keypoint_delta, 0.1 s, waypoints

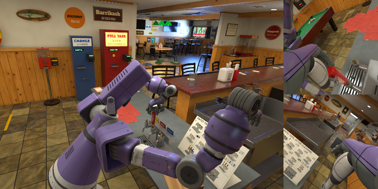R 428 359 566, 15 97 17, 79 -22 58, 96, tips 15 -12 123, 21 106 124, 4 106 125, -12 107 122. L 114 571 1056, 1 100 1, 99 -1 -16, 34, tips 15 -22 125, 24 -71 126, 6 -70 125, -10 -40 64. Base. Camera 881, 2 38 93, 100 -4 0

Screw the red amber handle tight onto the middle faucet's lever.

R500500500 L501500498490500529506500472t500500500i500500500m500500500r500500502 B500501500
